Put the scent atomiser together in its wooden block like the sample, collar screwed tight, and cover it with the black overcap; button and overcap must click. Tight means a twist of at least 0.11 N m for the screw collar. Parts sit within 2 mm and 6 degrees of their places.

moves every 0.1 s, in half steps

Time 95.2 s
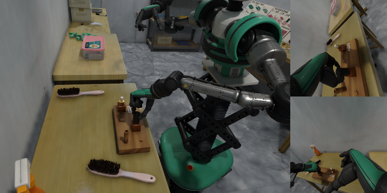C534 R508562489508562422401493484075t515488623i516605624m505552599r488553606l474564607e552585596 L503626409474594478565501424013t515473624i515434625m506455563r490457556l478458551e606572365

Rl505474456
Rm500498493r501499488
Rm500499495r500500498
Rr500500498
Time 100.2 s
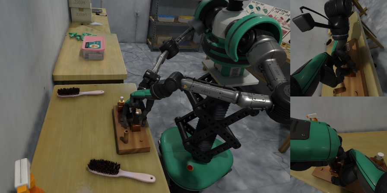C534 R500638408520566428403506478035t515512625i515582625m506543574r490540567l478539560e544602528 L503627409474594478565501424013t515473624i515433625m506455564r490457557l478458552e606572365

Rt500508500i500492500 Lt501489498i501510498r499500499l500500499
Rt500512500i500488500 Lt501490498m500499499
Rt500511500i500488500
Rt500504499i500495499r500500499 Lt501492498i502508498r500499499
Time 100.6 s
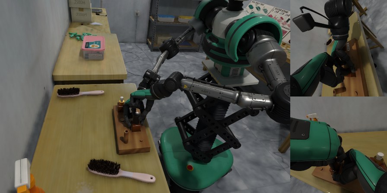C534 R500638408520566428403506478020t515522625i515570626m506543574r490540567l478539560e544602528 L503627409474594478565501424014t515473624i515433625m506455563r489457556l478458551e606572365

Rt501511497i502489497m500500498r500500497l500500498 Lt500494499i501506499r500499500
Rt502521494i503480494m500500497l501500497 Lt500496499i501505499m500501502r500500501l501500501
Rt502527491i503475491m500500497r500500497 Li500504499m500501503r500501502l501501502
Rt502527491m500500497r500500497l501501497 Lt500497499i500504499m500501503r500501503l501501503
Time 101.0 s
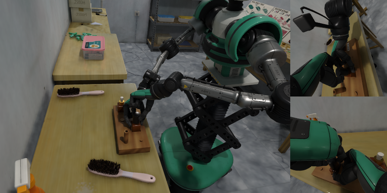C534 R500639408520566428403506478017t515524624i515569625m506543571r490540563l479539557e544602528 L503627409474594478565501424014t515473624i515432625m506456565r490458558l479459552e606572365

Rt503529491i504473491m500500497r500500497 Li500503499m500501503r500501503
Rm500500497r500500497l500500498 Lt501496499i501506499
Rt503528491m500500497r500500497l500500498 Lt500493499i501508499m500500501r500501500
Rt502526492i503476492m500500497l500500498 Lt501491498i502510498m500499498r500500498l500500499
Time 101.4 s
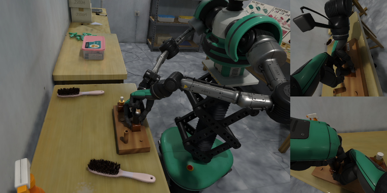C534 R500639408520566428403506478017t515523624i517568625m506543567r490540559l479540554e544602529 L503627409474594478565501424013t515473624i515433626m507456567r490459560l479460554e606572365

Rt502523493i502479493m500500497r500501497l500501498 Lt501488497i502512497l500499498
Rt501522494i501480494l500501498 Lt501486496i502514496m500499498r500499498
R500500500t502521494i501481494m500501498e493492501 L500498500m500499498r500499498l500499498
R500502500r500501499l500501499e489488503 L500496500t500490498i501510497
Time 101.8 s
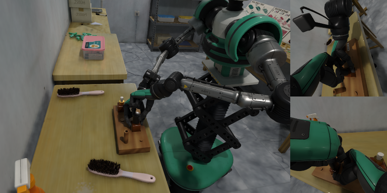C534 R500638408520566428403506478018t515523624i515568625m506544564r490541557l478541552e543601529 L503627409474594478565501424013t515472624i516433625m507455564r490458557l478458551e606572365

R500504500t502520495i502482495m500501499e489488503 L500494500t500494499i500507498m500500499
R499504501t502519495m500501499r499501499e490490501 L500492500
R499506501r499501499e491490503 L500490500t501493498m500501501l501500501
Rr500502499e493490501 L500488500t500491498i501508498
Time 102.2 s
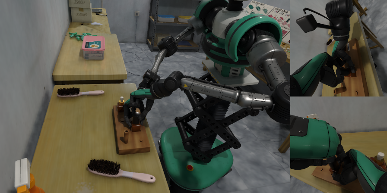C534 R500638408520566427403505478019t516523624i515568625m506545563r490542556l478542551e541599529 L503626409474594478565500424013t515473624i515433625m507455564r490458557l478458551e606572365

R500508503i503482495 L500488500t501490498i502510498m500500499
Rt501521494i503481494 Lt500489497i502511497l500500499
Lt500488497i502513497
Rt500522494i503480494 Lr500499499
Rt500523493i503479493 Li501512497
Ri503478493e497496500 L501494501t499490497i501510497
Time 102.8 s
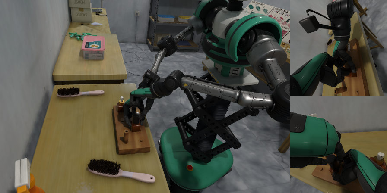C534 R500639408520566427403505478018t517523624i516568625m506545563r490543556l478542551e540598529 L503625409474594478565501424012t516472624i516434626m507455563r490457556l478458551e606571365

R500508503t500524493 L501492501t499492498i500509498
R500512503e494492500 L500490500t499493498i501508498
R500514503e493492499 L500488500i501507498
R500514503e493492499 L500486500t499494499i501507498m500500501r500501501l500500501
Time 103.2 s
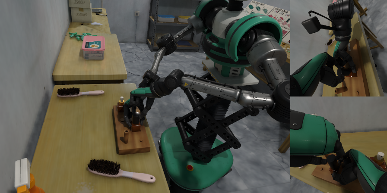C534 R500639408520566427403505478018t517524624i516568625m506545563r490543556l478542551e539596529 L503624409474594478565501424013t516472624i516433626m507455563r490457556l478458551e606571365

R500516503e496494499 L500490500m500500502
R499518501e497494497 Lt499493498
Re499496499 Lt501497499r500500501
Lt500505501i499496501m500501510r500502509l501503508
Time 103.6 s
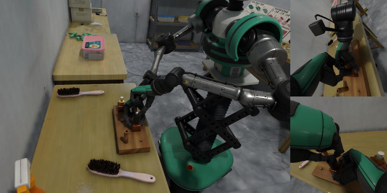C534 R501639408520565427403505478018t517523624i516568625m506545563r490543556l478542551e538595529 L503623409474594478565501424004t515466623i516440624m507455564r490458557l478458552e606570365

L499502499t500506502i498495502
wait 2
Lt501500500
Lt500499499i500501499
L497502497
hold
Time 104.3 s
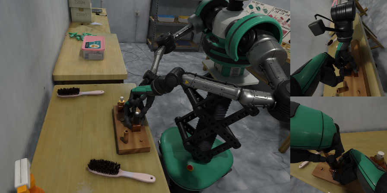C534 R501639408520565427403505478018t517523624i516568625m506545563r490543556l478542551e538595529 L503623409474594478565501424010t515471624i515435625m507456574r490460566l479461559e606571365

hold
R499502499500500500500
hold
hold
hold
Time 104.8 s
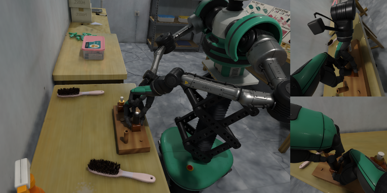C534 R500639408520565427403505478018t516523624i516568625m506545563r490543556l478542551e538595530 L503623409474594478565501424010t515471624i515435625m507456574r490460566l479461559e606571365

Lt500500501
Rt500518495i502483495 Lt500504500i500496500
Rt500506499i501494499 Lt500507500i500492500
Rt500499500i500501500
Rt500499500i500502500
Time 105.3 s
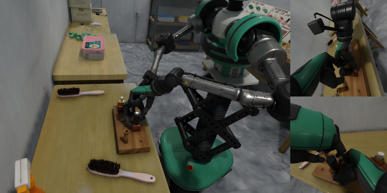C534 R500639408520565427403505478021t516521624i516568625m506545563r490543556l478542551e538595530 L503623408474594478565501424019t515477624i515429625m507456574r490460566l479461559e606571365

Rt500499500i500502500
Rt500499500i500502500
Rt500495500i500506500m500499502r500499501l500499501
Rt499491500i499510500m500499506r500499502l500500503
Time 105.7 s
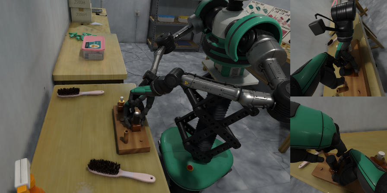C534 R500639408520565427403505478025t516519624i516572625m506545563r490543556l478542551e538595529 L503623408474594478565501424021t515478624i515427625m507456574r490460566l479461559e606571365

Rm500498507r500498506l501498505
Rt500496500m500499507r500499504l500499503
Ri500502500m500500505r500498507l501498505
Rt500501500m500501504
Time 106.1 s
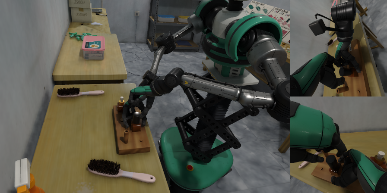C534 R500639408520565427403505478035t515512624i515580625m506543572r490541562l478540556e538595529 L503623408474594478565501424021t515478624i515427625m507456574r490460566l479461559e606571365

R500498500 L500498500t500504500i500497500
R501492504501500499500l500500501 L500490500t500508500i500493500
R501484510l500500501 L501480501
R501480516r500500501 L506472500
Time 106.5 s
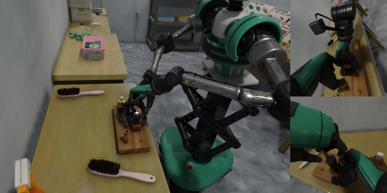C534 R500638409520566427403506478035t515512624i515581625m506544574r490540565l479539559e537594530 L503621408474594478565501424030t515484624i515422625m507456574r490460566l479461559e606570365

R503478520501500499500 L513466496
R504478527 L521462493
R505476534 L524460493
R505470542 L527460493
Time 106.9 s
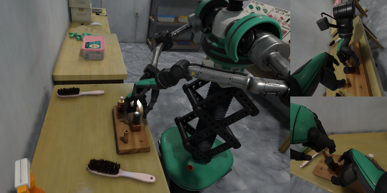C534 R501633414520566428403506478035t515512624i515581625m506544574r490540566l479539560e535593537 L507614407474594478565500424032t515486624i515421625m507456574r490460566l479461559e609556363

R505464545500500500500 L527460493
R505458551 L524466493500500500500
R507452555 L518474493
R507442564 L510486496
